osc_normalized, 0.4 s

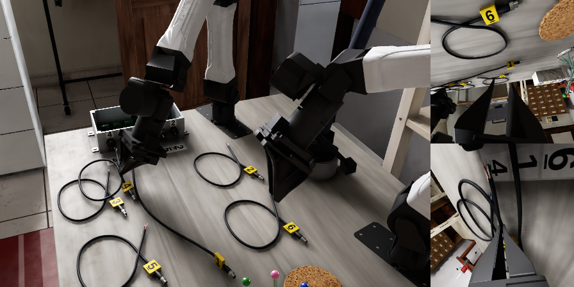R 401 -199 30, 52 8 -85, -85 16 -51, 4. L 229 120 110, 66 -9 -75, 42 87 26, 26. Camera 649 547 603, -46 -69 -55, -84 55 1

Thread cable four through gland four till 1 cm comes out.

[0.014, -0.026, 0.003, -0.020, -0.002, 0.019, 1.00, 0.000, 0.000, 0.000, 0.000, 0.000, 0.000, 0.31]
